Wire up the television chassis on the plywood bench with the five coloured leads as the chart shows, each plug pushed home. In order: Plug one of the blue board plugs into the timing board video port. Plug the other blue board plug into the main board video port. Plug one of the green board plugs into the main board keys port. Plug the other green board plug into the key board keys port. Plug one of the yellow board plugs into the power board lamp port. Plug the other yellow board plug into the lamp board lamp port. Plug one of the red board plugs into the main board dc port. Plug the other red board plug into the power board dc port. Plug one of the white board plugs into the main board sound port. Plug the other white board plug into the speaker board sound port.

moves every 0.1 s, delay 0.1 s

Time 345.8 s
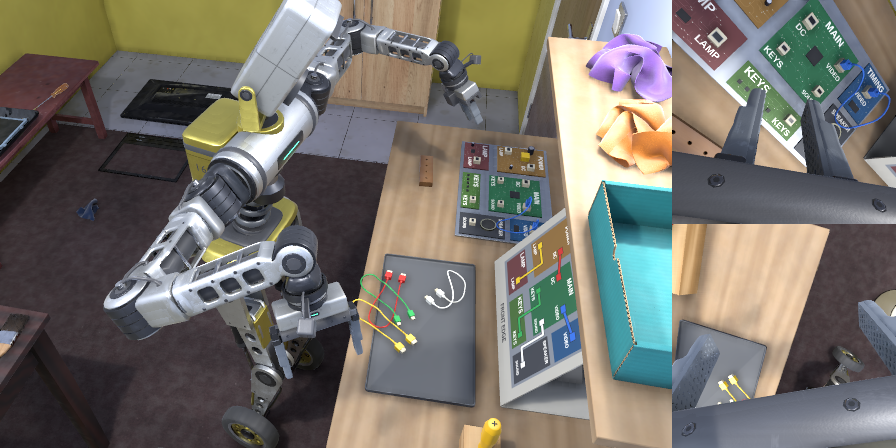C544 R494705383518595474406509468110e419684395 L594733592550586493539470413030e508692638

L482509437480491505500
L482509437478491506500
L482508438477491507500
L483508440477491509500
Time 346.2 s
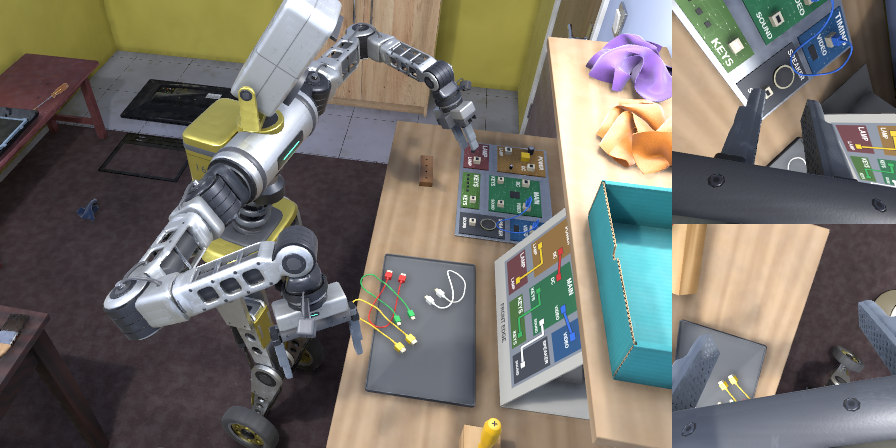C544 R494705383518595474406509468110e420684395 L587736565546585473552450431030e515693635

L484508442478492510500
L484508444479493512500
L484507445479493513500
L485507446479492514500e521507484
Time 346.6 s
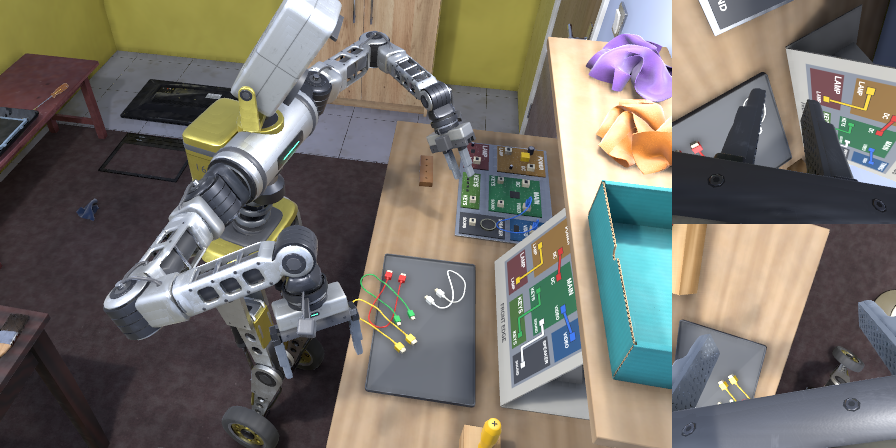C544 R494705383518595474406509468110e420684395 L580740539537579451568441457030e524697630

L485507446480493515500
L485506446481494516500
L484508445482494517500
L484508444483493517500
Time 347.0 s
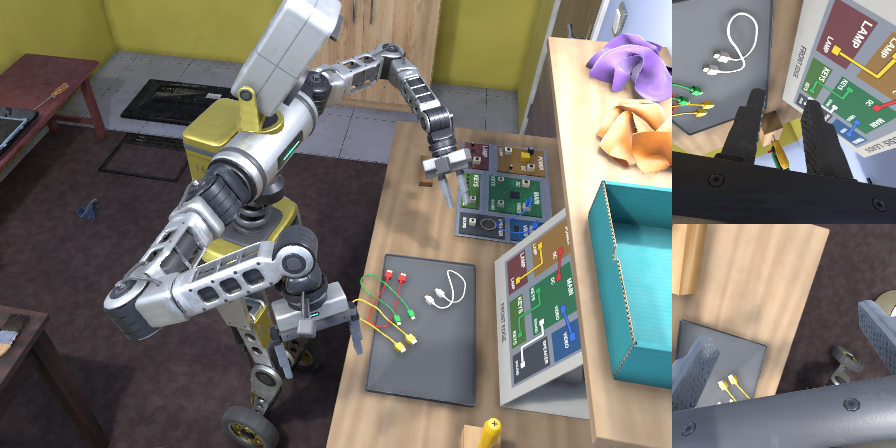C544 R494705383518595474406509468110e420684395 L574743515526569432585450482030e534702622

L483508443484494518500
L483509448487495517500
L483510454489495516500
L482509460492495513500e503538470
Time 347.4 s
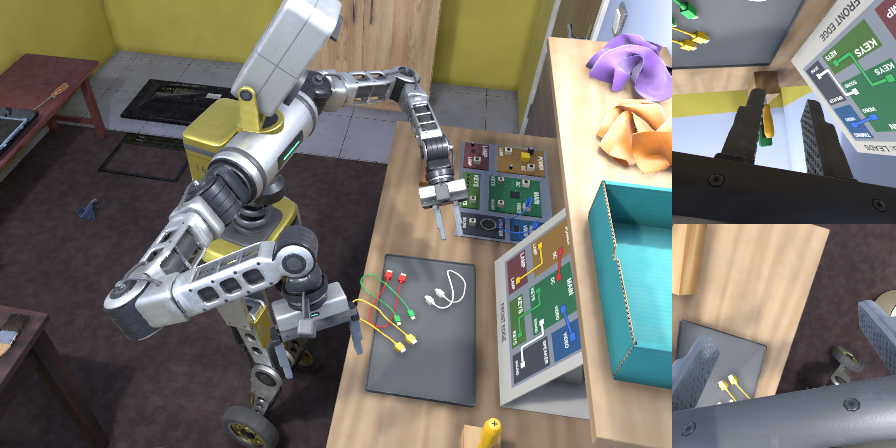C544 R494705383518595474406509468110e420684395 L567747491516558420596471498030e543711608

L484509471495495509500e489556473
L487510482498495506500e478561477
L489510487499495506500e474555477
L488509487499495505500e473547474
